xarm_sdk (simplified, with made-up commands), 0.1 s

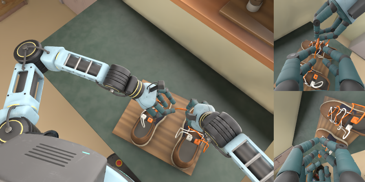R 415 -155 293, 37 33 -87, -85 -26 -46, 0, tips 19 -7 131, 19 7 131, -19 8 131, -19 -9 131. L 385 -71 304, 16 -73 -66, -92 -36 17, 16, tips 19 16 131, 19 -16 131, -19 -16 131, -19 16 131. Base. Camera 149 -127 1025, 31 23 -92, 48 -88 -6
right.set_servo_cartesian([415.4, -155.2, 293.2, -152.1, 10.5, -67.7])
right.set_gripper_position(0)
right.move_thumb(18.7, -6.7, 130.8)
right.move_index(18.6, 6.8, 130.5)
right.move_middle(-18.6, 7.6, 130.6)
right.move_ring(-18.6, -9.3, 130.6)
left.set_servo_cartesian([384.9, -71.4, 303.7, 165.2, -47.1, -57.5])
left.set_gripper_position(123)
left.move_thumb(18.6, 16.3, 131.2)
left.move_index(18.6, -16.1, 131.0)
left.move_middle(-18.6, -16.1, 131.2)
left.move_ring(-18.6, 16.3, 131.3)
base.move(0.0, 0.0, 0.0)

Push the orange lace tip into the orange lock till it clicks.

right.set_servo_cartesian([415.6, -155.0, 293.0, -152.2, 10.6, -67.7])
right.move_thumb(18.7, -5.2, 130.3)
right.move_index(18.6, 4.6, 129.3)
right.move_middle(-18.6, 4.7, 129.5)
right.move_ring(-18.6, -6.2, 129.3)
left.set_servo_cartesian([398.5, -85.2, 283.0, 163.8, -54.0, -64.5])
left.set_gripper_position(121)
left.move_thumb(18.6, 16.5, 131.2)
left.move_index(18.6, -16.2, 130.9)
left.move_middle(-18.6, -16.6, 131.1)
